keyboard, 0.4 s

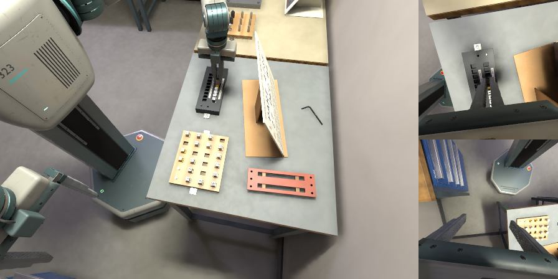R -320 466 49, 0 100 0, 44 0 90, 128. L -1 676 618, 0 100 0, 98 0 -20, 11. Base. Camera 1540, -5 89 45, 100 5 0

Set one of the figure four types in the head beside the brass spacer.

L> f7 x4
